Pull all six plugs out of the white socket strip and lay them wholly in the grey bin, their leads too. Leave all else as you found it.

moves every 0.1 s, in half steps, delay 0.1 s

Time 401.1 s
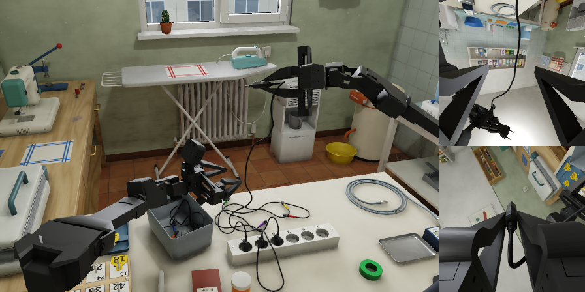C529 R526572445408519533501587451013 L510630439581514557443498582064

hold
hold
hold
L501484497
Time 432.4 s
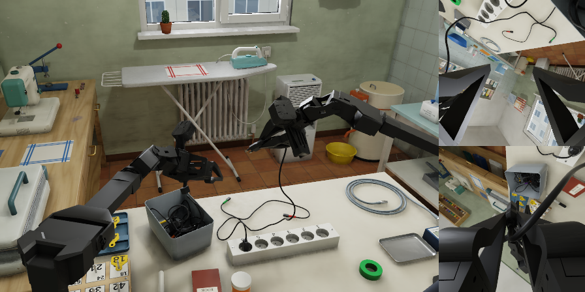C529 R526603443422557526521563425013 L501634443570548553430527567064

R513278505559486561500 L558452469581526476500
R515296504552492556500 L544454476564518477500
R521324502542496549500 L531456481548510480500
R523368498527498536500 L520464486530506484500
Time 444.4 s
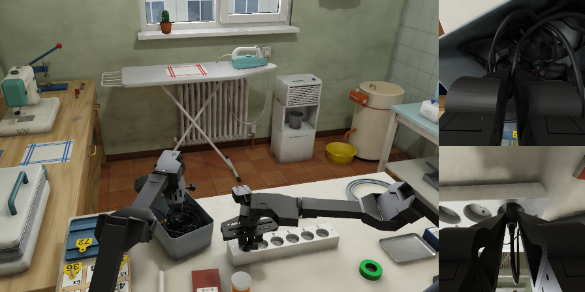C529 R521689435493596527402499479013 L469685465502599510533509406000

L482504495492390493500
L487498495493416494500
L488494499497438497500
L490490502499464498500
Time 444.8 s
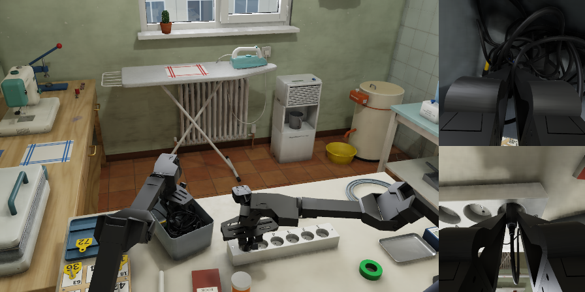C529 R521689435493596527402499479013 L466688463501600505581502442000

L494486505
L496484506504494498500
hold
hold
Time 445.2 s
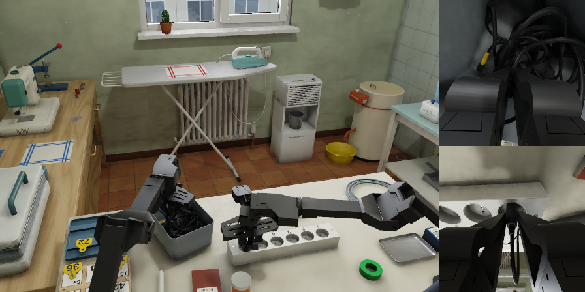C529 R521689435493596527402499479013 L465689463500600503587501451000

hold
hold
R494470505502500505500 L497482508504498500520
R490450502502500510500 L499480507506500499500
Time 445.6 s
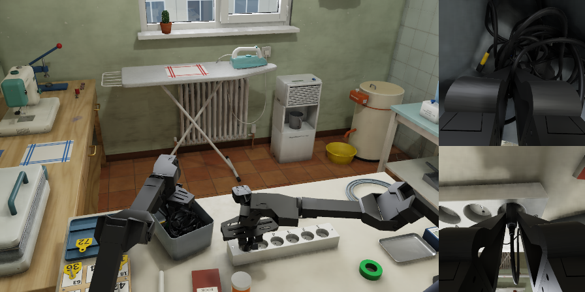C529 R521689435493596527402499479013 L465689463500600503587501451000

R488438503503498512500 L500468504506510499500
R486430504 L504452500509524500500
R486420504 L511426495511544499500
R486412504504498514500 L517394490514562502500
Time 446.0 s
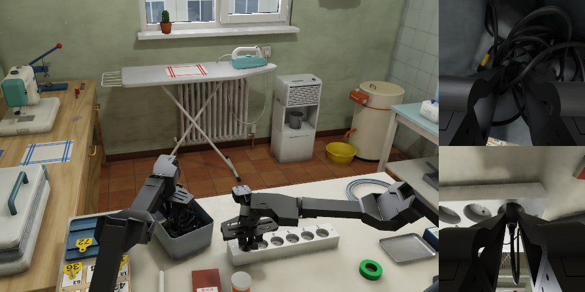C529 R521688435493596526402499479013 L465689463500600503583501445020

R487408506 L529362487519582502500
R489410505 L536346482523596503503
R489402505506500513500 L539348475527604501500
R493394503505500511500 L539358474530606499504
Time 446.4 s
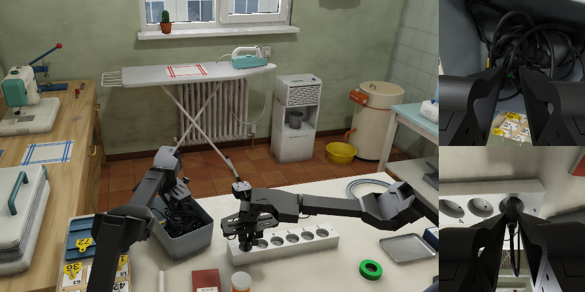C529 R521684435493596527402499478013 L469675460501600508549507413023

R503378501 L539374474535606495500
R511366499502496510500 L539388474541604492504
R514348498504480509500 L539398475545604493500
R513326499508458514500 L541402475548604495504
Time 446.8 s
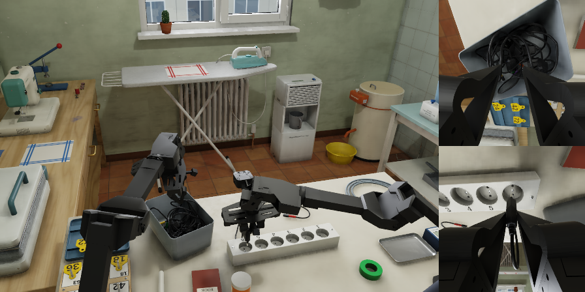C529 R522674435493596527403499477013 L474662456512597519490520403031

R509328505514428516500 L541404475551602496500
R506338513521404517500 L542404472553600500503
R505354520531386515500 L542402472555598501500
R507364525540378515500 L541402470559596504504
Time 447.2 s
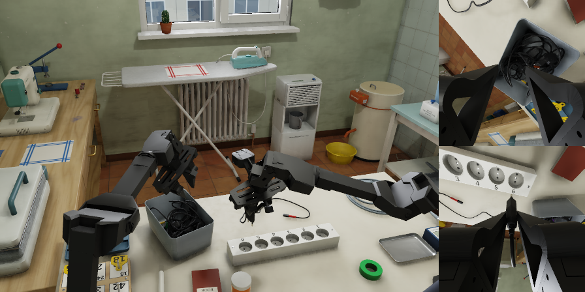C529 R522655435479594527421500438013 L481652453527591530438541433038

R506364523549376515500 L541402470563594504500
R506356519557376518500 L541404470568592504505
R509334516566386525500 L544408471574586504500
R512312512572400533500 L548414469580580503506
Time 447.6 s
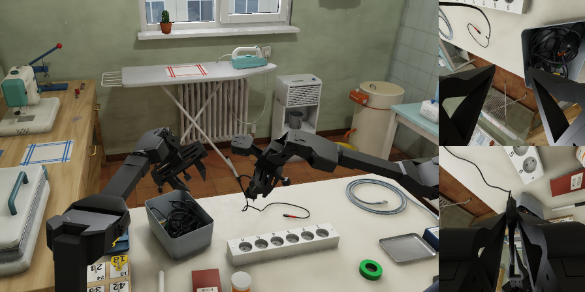C529 R522640439456586526483521404013 L487643449543582538414549491047

R515288513573422544500 L555424471591570496500
R517276514568442553500 L563432469596562489506
R522272514562458558500 L571438468602554482500
R525272511558470559500 L573444467602544478505
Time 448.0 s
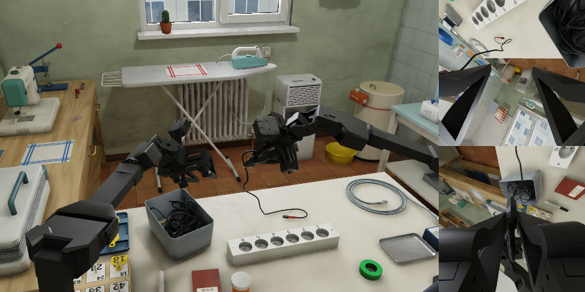C529 R523613441429564529518557420013 L496636445562561550423538551059

R527274510553478559500 L567448469593534477500
R527284505552484556500 L557452472581524476500
R528304503545488550500 L546456475563516478500
R529332502534492541500 L532458479548510480500
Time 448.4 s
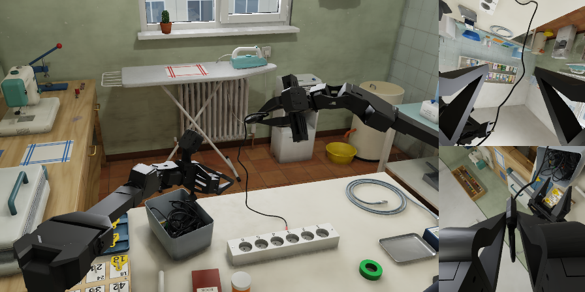C529 R523586444412534532510581442013 L507633441578528556440507580064

R530374499523496531500 L519464485528506485500
R528410498
hold
hold
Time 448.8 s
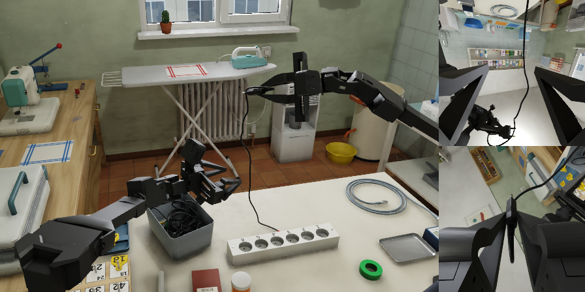C529 R524575445408521533502587451013 L510630439581514557443498582064

hold
hold
hold
hold
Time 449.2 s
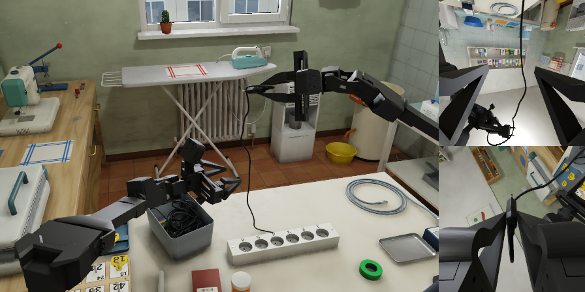C529 R524574445408520533502587451013 L510630439581514557443498582064

hold
hold
hold
hold
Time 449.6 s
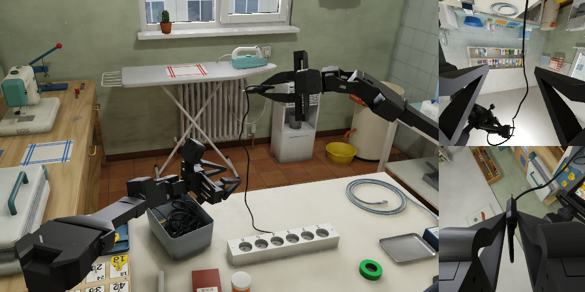C529 R524574445408520533502587451013 L510630439581514557443498582064

hold
hold
hold
hold
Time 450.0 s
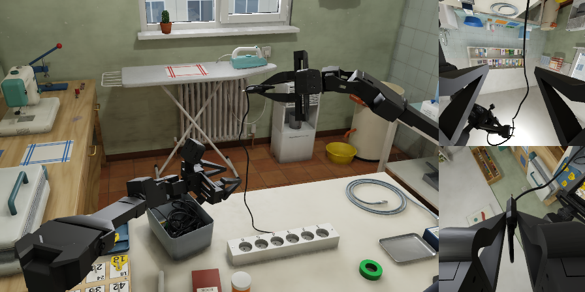C529 R524574445408520533502587451013 L510630439581514557443498582064

L504486498
L509494511503502497500
L516506530
L530520557
